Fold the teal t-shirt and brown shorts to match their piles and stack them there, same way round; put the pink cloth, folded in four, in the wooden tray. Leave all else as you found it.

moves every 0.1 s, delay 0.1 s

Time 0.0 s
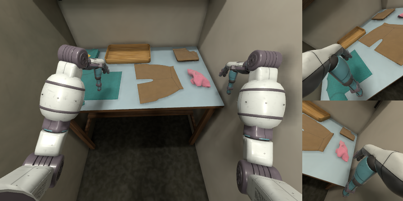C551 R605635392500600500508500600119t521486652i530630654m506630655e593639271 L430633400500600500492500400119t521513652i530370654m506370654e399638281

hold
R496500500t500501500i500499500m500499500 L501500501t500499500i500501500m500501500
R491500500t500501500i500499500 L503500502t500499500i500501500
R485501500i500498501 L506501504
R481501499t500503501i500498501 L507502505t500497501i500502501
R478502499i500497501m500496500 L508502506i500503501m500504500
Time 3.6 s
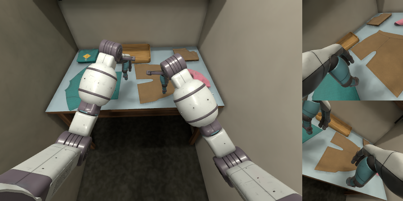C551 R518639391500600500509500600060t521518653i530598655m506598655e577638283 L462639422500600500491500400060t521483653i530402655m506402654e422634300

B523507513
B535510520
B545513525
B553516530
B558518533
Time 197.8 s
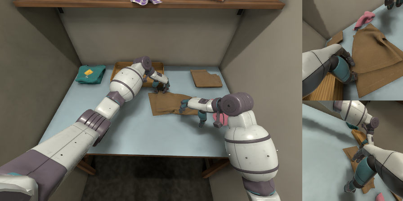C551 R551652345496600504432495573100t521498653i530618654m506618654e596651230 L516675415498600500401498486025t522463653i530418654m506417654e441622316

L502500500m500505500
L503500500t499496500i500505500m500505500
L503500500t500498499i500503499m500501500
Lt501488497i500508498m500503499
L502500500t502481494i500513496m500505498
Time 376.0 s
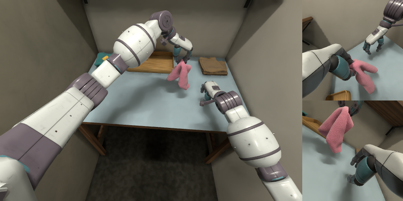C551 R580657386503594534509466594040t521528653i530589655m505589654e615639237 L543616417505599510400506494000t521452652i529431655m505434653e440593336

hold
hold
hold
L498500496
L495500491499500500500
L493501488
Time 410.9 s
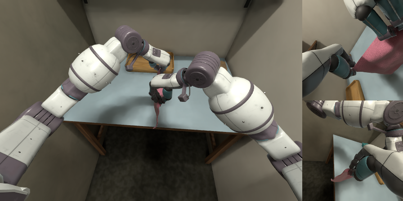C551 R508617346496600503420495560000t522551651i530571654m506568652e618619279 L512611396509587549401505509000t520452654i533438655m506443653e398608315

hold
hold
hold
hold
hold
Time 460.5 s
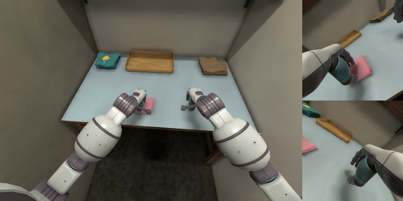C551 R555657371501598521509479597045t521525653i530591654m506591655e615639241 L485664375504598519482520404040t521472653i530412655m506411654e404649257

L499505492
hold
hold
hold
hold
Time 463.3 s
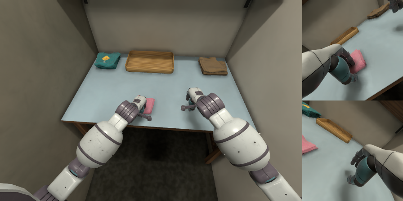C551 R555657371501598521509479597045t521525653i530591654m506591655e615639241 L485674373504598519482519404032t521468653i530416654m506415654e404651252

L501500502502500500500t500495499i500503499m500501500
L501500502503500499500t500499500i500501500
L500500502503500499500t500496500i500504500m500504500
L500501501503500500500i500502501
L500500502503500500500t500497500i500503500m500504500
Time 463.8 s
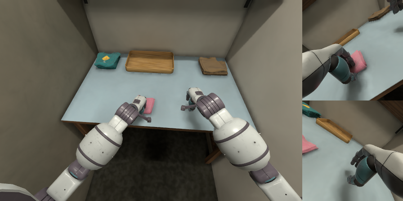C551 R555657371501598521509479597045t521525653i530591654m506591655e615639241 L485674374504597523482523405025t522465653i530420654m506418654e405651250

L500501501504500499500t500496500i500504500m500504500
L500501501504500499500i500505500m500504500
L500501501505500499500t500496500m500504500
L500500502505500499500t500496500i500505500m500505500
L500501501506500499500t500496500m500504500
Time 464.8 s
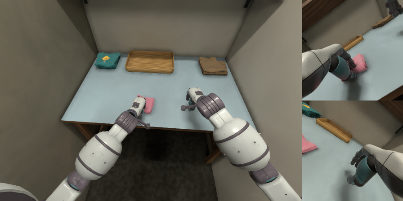C551 R555657371501598521509479597045t521525653i530591654m506591655e615639241 L486674376508591542483543411008t521457654i530429654m506428654e405653240

L500501501501500500500t503476491i499515494
Li499514495
hold
Lt504479492
hold
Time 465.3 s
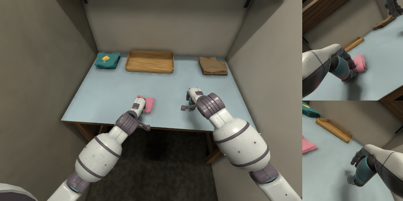C551 R555657371502598521509479597045t521525653i530591654m506591655e615639241 L486674376508590543483544412003t520454652i530432654m505430653e405653240

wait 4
L500499500
L500497501501500500500
L501494501
L501493501501500499500i500514494
L500492502502500499500m501506498
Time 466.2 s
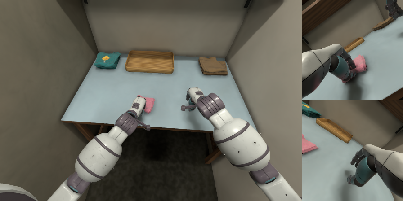C551 R555657371501598521509479597045t521525653i530591654m506591655e615639241 L486672376509589544483545412002t520454652i530432654m506430653e405653240

L500492502
L500491502502500500500
L500490502
L500491502502500500500
L501490502
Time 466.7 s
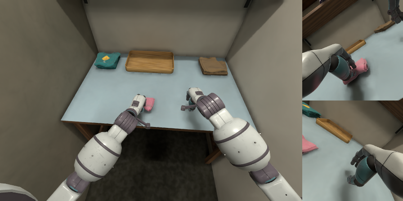C551 R555657371501598521509479597045t521525653i530591654m506591655e615639241 L486667377509588547483547414002t520454652i531432654m506431654e405653240

L501492501502500500500
L500492502
L500494501501500500500
L500495501
hold
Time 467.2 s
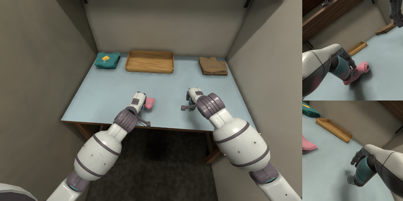C551 R555657371501598521509479597045t521525653i530591654m506591655e615639241 L486663378509587549483550415002t520454652i531432654m506431654e406653241

hold
hold
L500497501
L500494502501500499500
L500491503
L501490503
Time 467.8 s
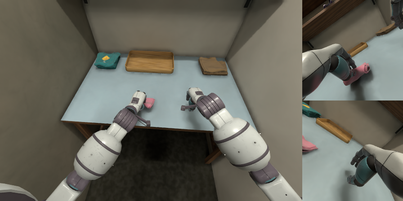C551 R555657371501598521509479597045t521525653i530591654m506591655e615639241 L486661379510586550484551415002t520454652i531432654m506431654e406653242

L501488505501500500500e497497509
L501487505e497497510
L501486506501500500500
L501486506501501500500m500506497
L501484506
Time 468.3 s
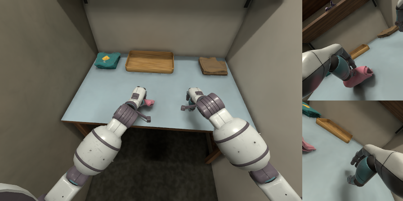C551 R555657371502598520509480597045t521525653i530591654m506591655e615639241 L487654382510585551484552416002t520454652i531432654m506431654e405652247

L501483506501500500500
L502484507
L502485507501500500500
L501484507
L501485507501500500500
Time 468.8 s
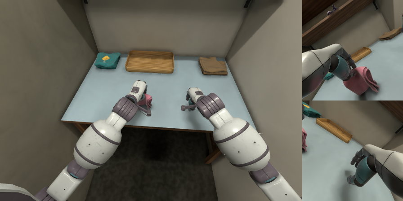C551 R555657371502598521509479597045t521525653i530591654m506591655e615639241 L488645385510585552484553417002t520454652i531432654m506431653e406651253

L501486507
L502487506501500499500
L502488506
L501490505
L500492505
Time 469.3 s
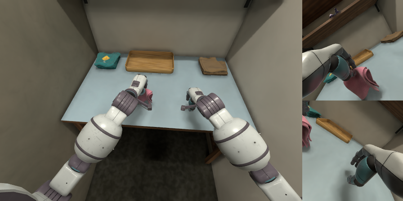C551 R555657371502598521509479597045t521525653i530591654m506591655e615639241 L488639389511584553484554417002t520454652i531432654m506431653e407651257

L500493504
Lt504478492
hold
hold
L500500500
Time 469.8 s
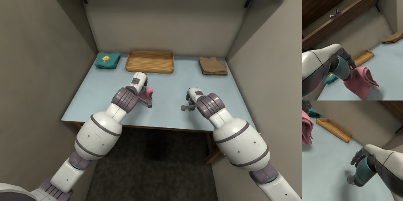C551 R555657371501598520509479597045t521525653i530591654m506591655e615639241 L489637390511584553484554418002t520453652i531432654m506431653e408650259

Li498514495
hold
hold
Lt504478492
Lm500506498
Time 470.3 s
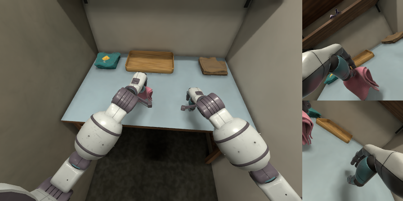C551 R555657371501598521509479597045t521525653i530591654m506591655e615639241 L489637390511584553484554418002t520454652i529432654m506431653e408650259

hold
hold
Lt504477492i500515494m501506497
hold
hold
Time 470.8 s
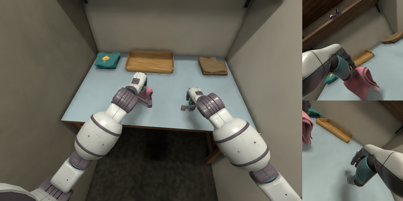C551 R555657371501598521509479597045t521525653i530591654m506591655e615639241 L489637390511584553484554418001t520453653i530432654m506431654e408650259

Lm500507497
hold
hold
hold
hold
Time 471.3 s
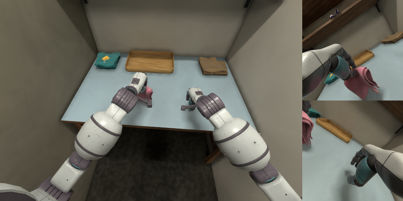C551 R555657371501598521509479597045t521525653i530591654m506591655e615639241 L489637390511584553484554418001t520453653i531432654m505432654e408650259

hold
hold
hold
hold
hold
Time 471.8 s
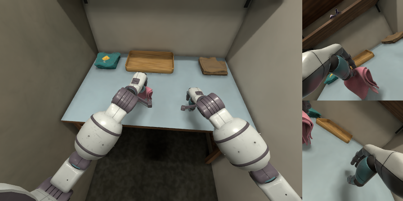C551 R555657371501598521509479597045t521525653i530591654m506591655e615639241 L489637390511584553484554418001t520453653i531432654m505432654e408650259

hold
hold
hold
hold
hold
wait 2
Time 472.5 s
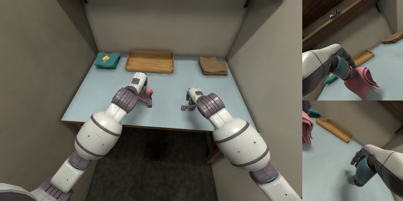C551 R555657371501598521509479597045t521525653i530591654m506591655e615639241 L489637390511584553484554418001t520453653i531432654m505432654e408650259

hold
hold
L501498501500501501500
L502495502499502501500
L502493503499503500500
L502492504498503500500
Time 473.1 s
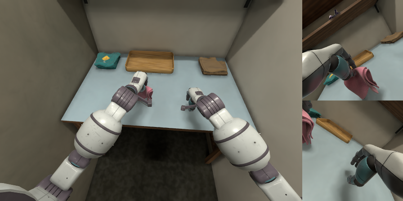C551 R555657371502598521509479597045t521525653i530591654m506591655e615639241 L489636390511584552482553417001t520453653i531432654m505432654e407649261

L502491505498503501500e491491517
L503489505498504501500e490490519
L503489505497504500500
L503490505497504500500
L503490505498504500500
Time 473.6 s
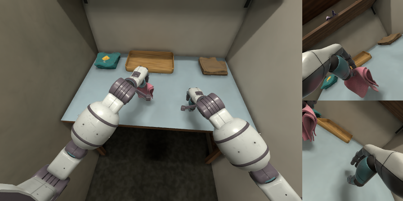C551 R555657371502598521509479597045t521525653i530591654m506591655e615639241 L491630393514587548476550417001t520453653i531432654m505432653e403644271

L503491505498504501500
L502493504498503501500
L501494503499502500500
L501497501
hold
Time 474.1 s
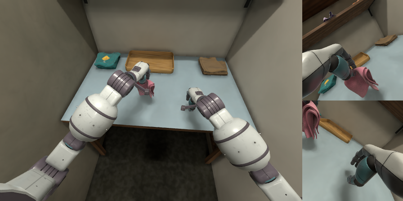C551 R555657371502598520509479597045t521525653i530591654m506591655e615639241 L492627394515588545472547417001t520454653i531432654m505432653e401641276

L500499500500501500500
hold
hold
hold
hold
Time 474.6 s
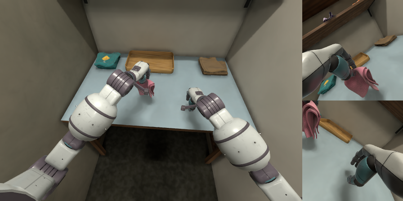C551 R555657371501598520509479597045t521525653i530591654m506591655e615639241 L492627395515588545471547417001t520454653i531432654m505432653e401641276

hold
B502500500
B510500500
B522500499
B535500499
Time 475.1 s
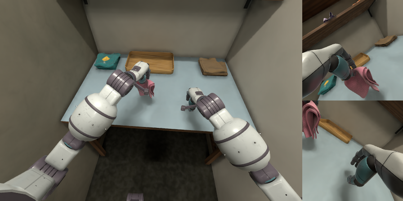C551 R555656371502598521509479597045t521525653i530591654m506591655e615639243 L492626395515588545471548417001t521454653i531432654m505432653e401641278

B546500499
L501504505499500500500 B555500499
B561500499
B564500498
L500500500 B565500498
